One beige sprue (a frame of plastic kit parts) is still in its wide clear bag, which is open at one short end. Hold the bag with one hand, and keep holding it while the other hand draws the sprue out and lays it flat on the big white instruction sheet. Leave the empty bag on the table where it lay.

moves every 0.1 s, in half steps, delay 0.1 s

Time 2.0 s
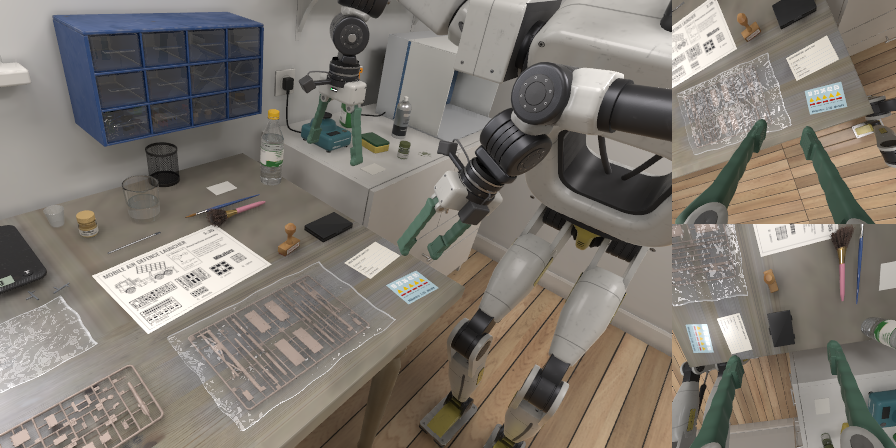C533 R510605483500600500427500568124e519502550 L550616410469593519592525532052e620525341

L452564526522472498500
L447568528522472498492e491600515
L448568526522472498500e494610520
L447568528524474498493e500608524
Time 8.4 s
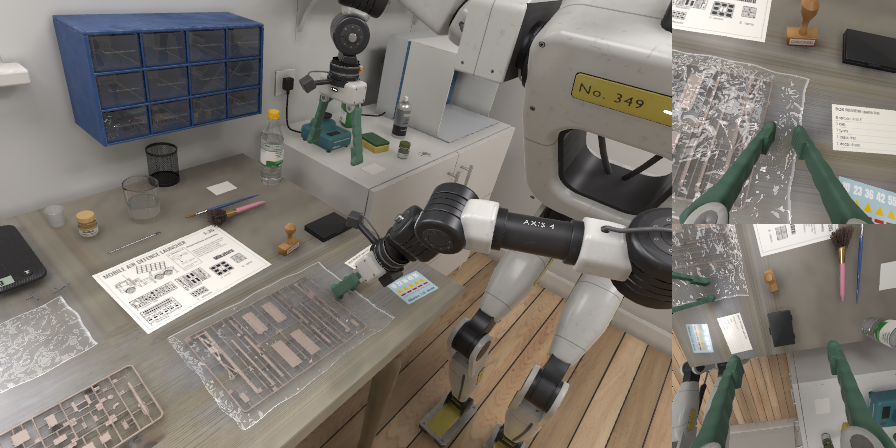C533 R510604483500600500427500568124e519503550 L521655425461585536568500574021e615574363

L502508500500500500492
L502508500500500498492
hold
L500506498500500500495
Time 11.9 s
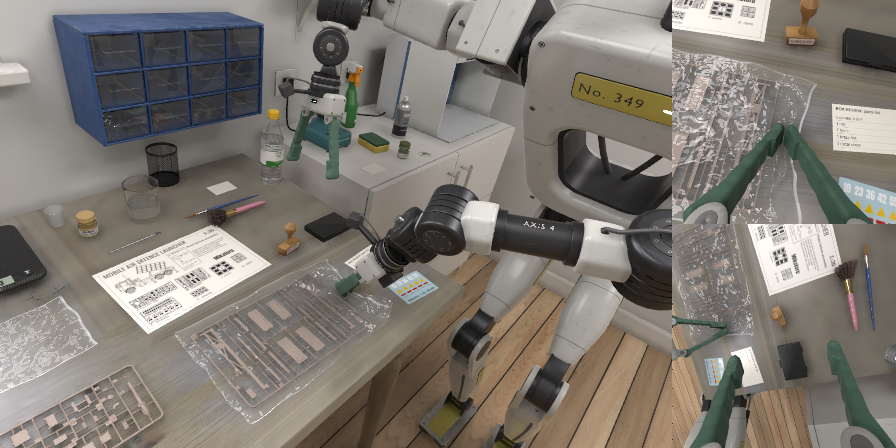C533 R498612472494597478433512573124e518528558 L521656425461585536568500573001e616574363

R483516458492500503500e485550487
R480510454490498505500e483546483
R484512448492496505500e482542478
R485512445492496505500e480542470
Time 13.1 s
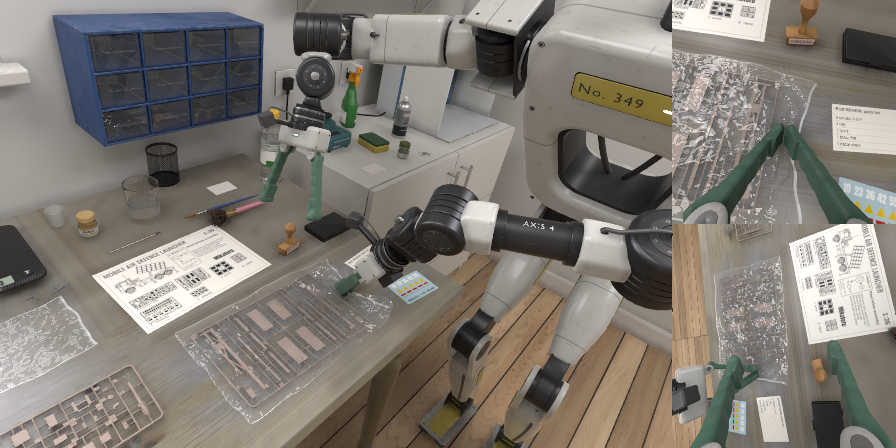C533 R489618435489592462426517564124e504553535 L521656425461585536568500573001e616575363

R494508423498500498500e476504430
R494506423e478500428
R494506425e480492426
R494504427500502500500e484490430
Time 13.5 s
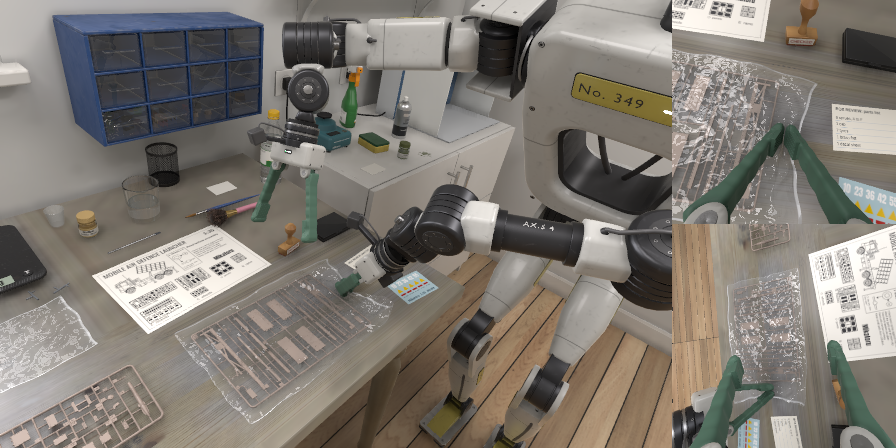C533 R488620419491592461425519564124e499554520 L521656425461585536568500573001e616575363

R492502431502502500500e486484429
R489500435504502502500e488478431
R487498441504504504500e491476437
R485496445503504506500e495476439
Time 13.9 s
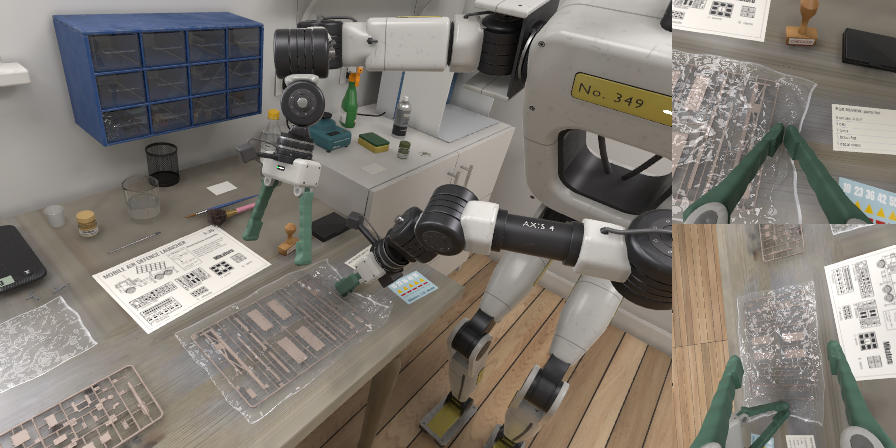C533 R486620404490592463426518565124e496550504 L521656425461585536568500573001e616575363

R482492448503502508500e497472444
R482490454503502508500e498470448
R479488458503504508500e500468450
R477484462503504508500e502468454
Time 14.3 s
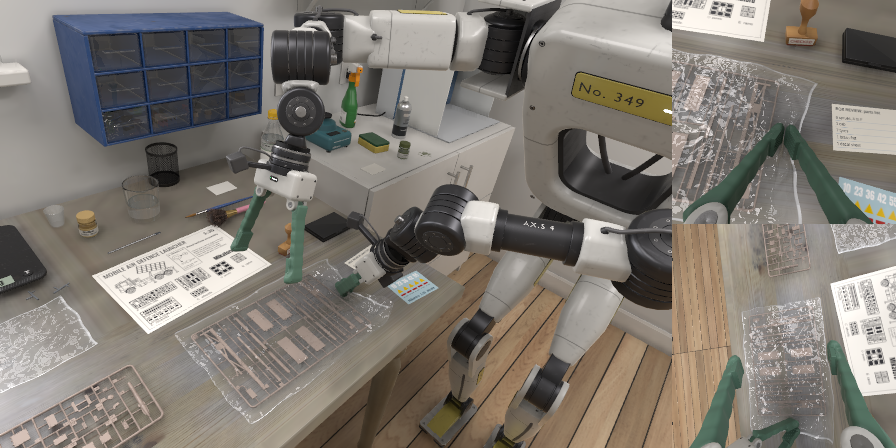C533 R483619393485593465426513567124e495545491 L522656425461585536568500573001e616575363

R479484466503504510500e504468458
R478484472503504510500e503470464
R480482474501502508500e505472466
R482484478501502508500e504478474
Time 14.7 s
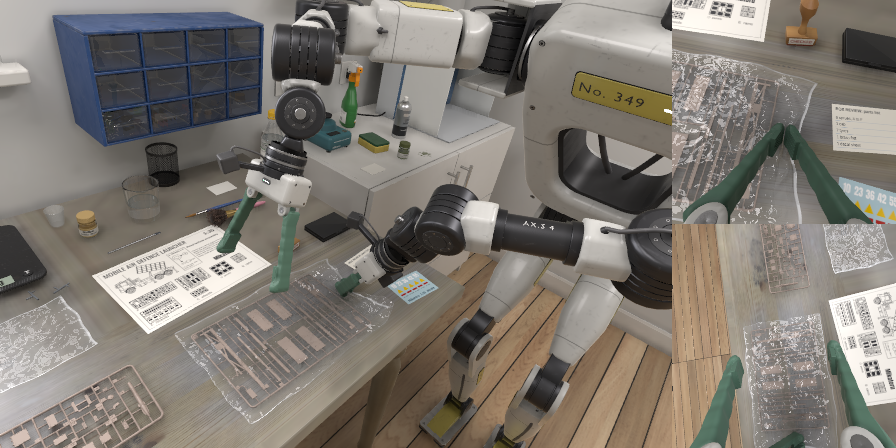C533 R478616385478592468428506569124e496538481 L521656425461585536568500573001e616575363

R480482480501502508500e506474474
R485492487503502506500e506480476
R485484487499502506500
R493496493500502504500
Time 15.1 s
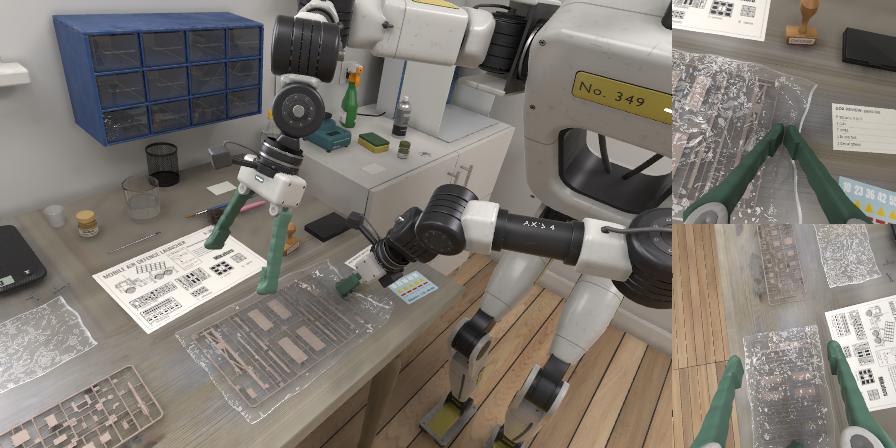C533 R474612381472591469428502570124e497532476 L521656425461585536568500573001e616574363

R492494495
hold
R498498498
hold
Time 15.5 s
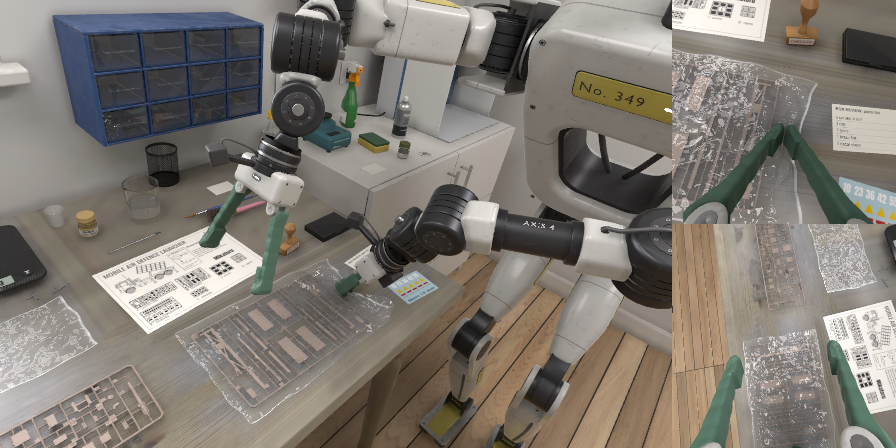C533 R473611380471591470429501570124e497532475 L521656425461585536568500573001e616574363

hold
hold
hold
R496510496502500500495
R495522492502500500480 L500504500
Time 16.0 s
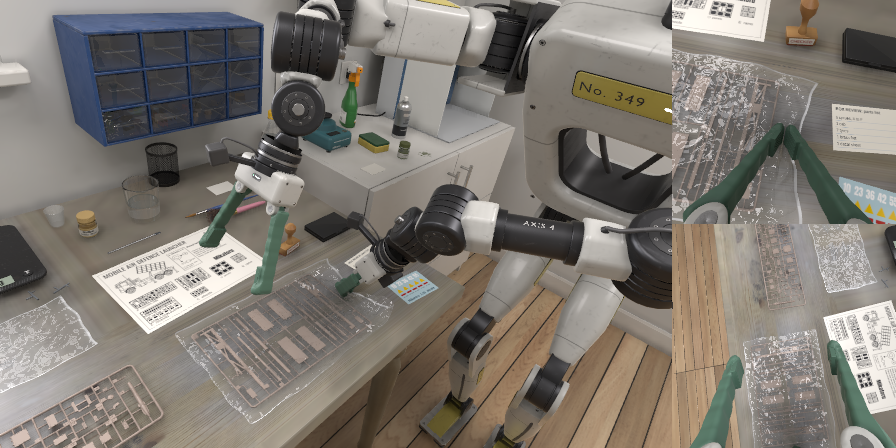C533 R473611380470591470429500570124e497532474 L521656425461585536568500573001e616574363

R491542485 L500502498
R488558479502500498462 L500500500
R484570473e509528463
R483576468502500498468e514530457 L500498498
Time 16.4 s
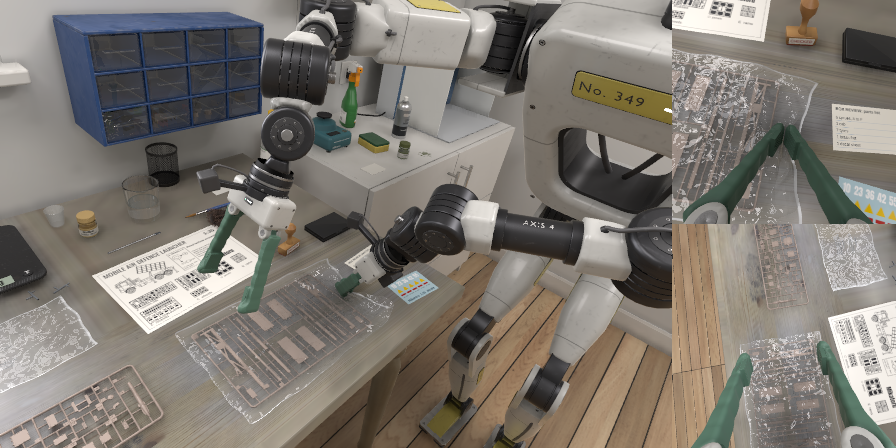C533 R471621376471591471429500571090e498536470 L521656425461585536568500573001e616574363

R483578466502500498500 L502496498
R483576466502500498475 L500496500
R484574473 L500496502
R486562475500500500487
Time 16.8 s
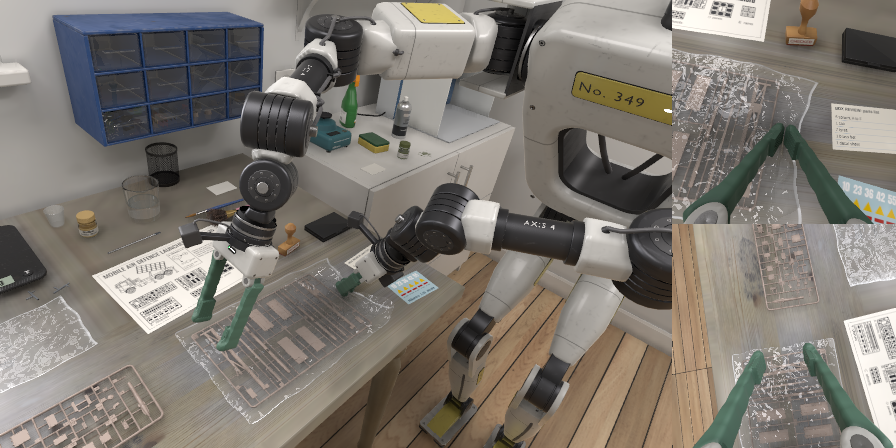C533 R467637369473593474429500571051e502544459 L522655425461585536568500573001e616574363

R492546481 L500494500
R495528488
R496512496 L500496500
R498504500500500500500 L500496502
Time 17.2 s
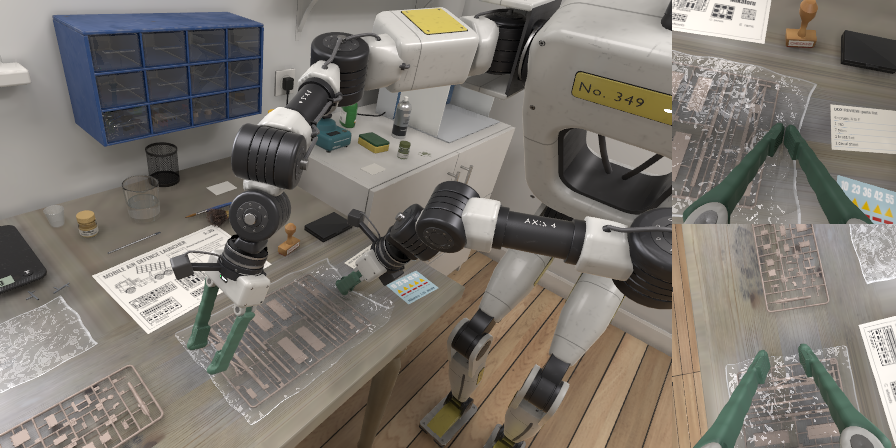C533 R465646365473593474429500570044e506550452 L522654425461585536568500573001e616574363

L500496502
L500498500
hold
hold
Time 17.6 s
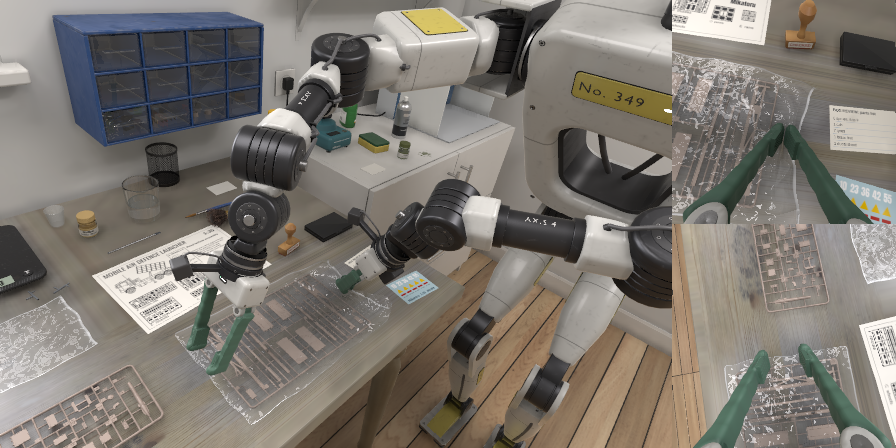C533 R465646365473593474429500570044e506550452 L522653425461585536568500573001e616573363

hold
hold
hold
hold
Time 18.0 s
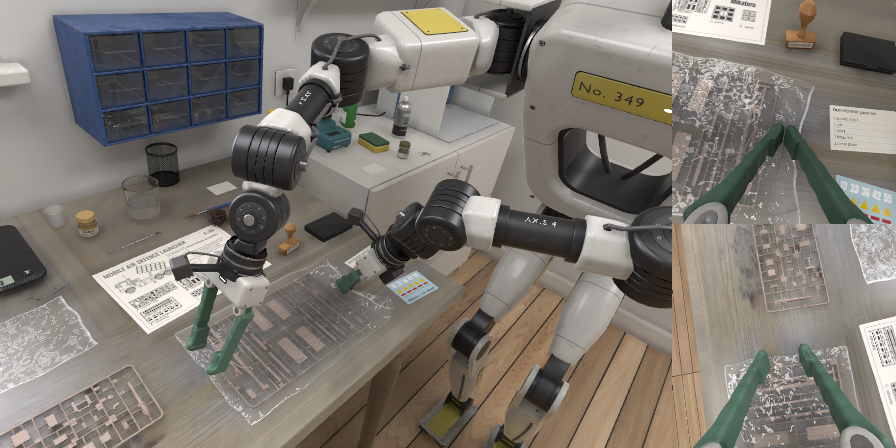C533 R465646365473593474429500570044e506550452 L522653425461585536568500573001e616573363

hold
R500516496
R501530494
R501538492
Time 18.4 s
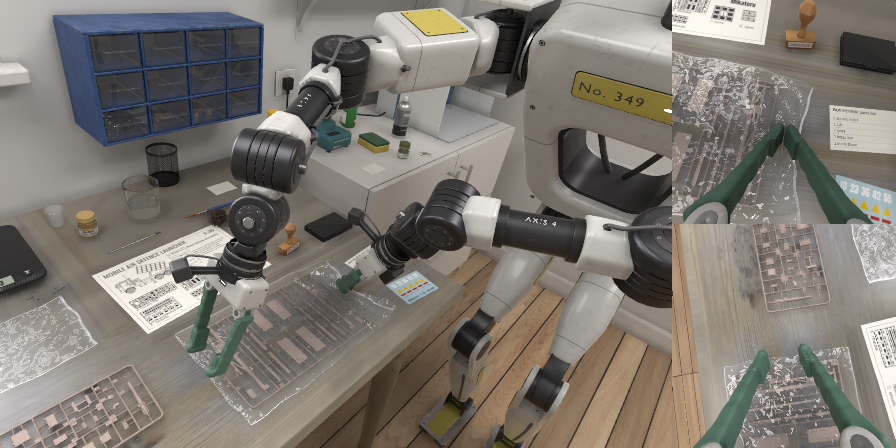C533 R465648365473593474429500570044e507551452 L522653425461585536568500573001e616573363

R499534492
R500528496
R500520500
R500514500
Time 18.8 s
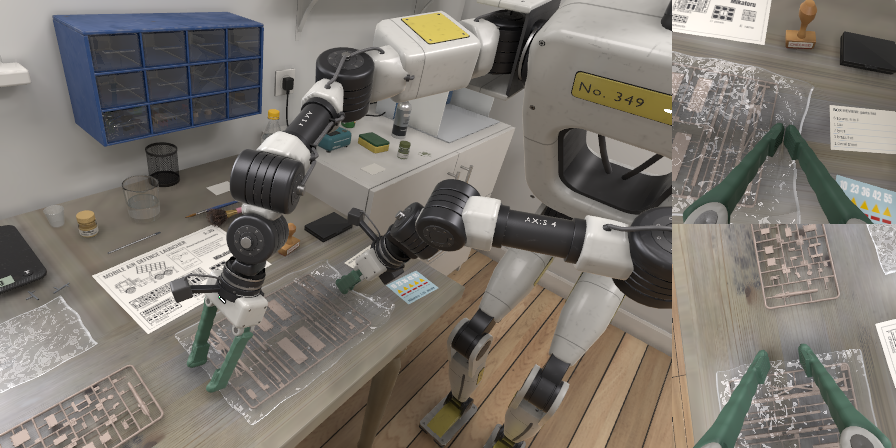C533 R465655364474593474429500570044e509555449 L522653425461585536568500573001e616573363

R500512500
R500512502
hold
hold
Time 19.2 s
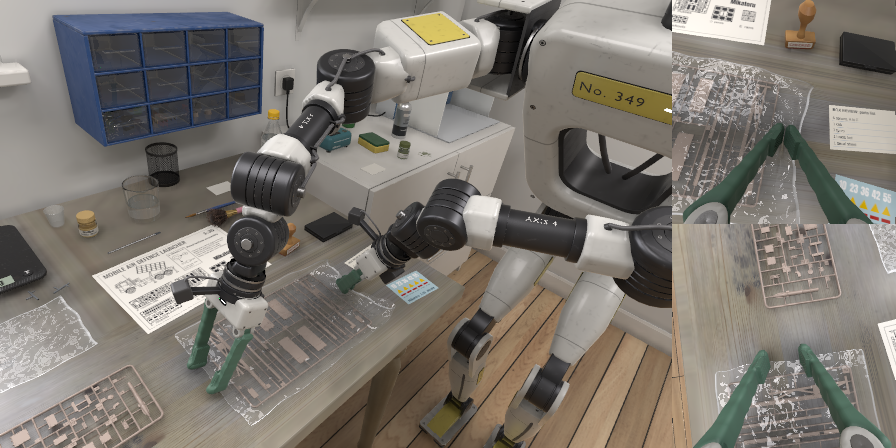C533 R465656364473593473429500570044e510556449 L522653425461585536568500573001e616573363

hold
R500512502502500500490
R500512502502500500490
R500512502502500500490
hold
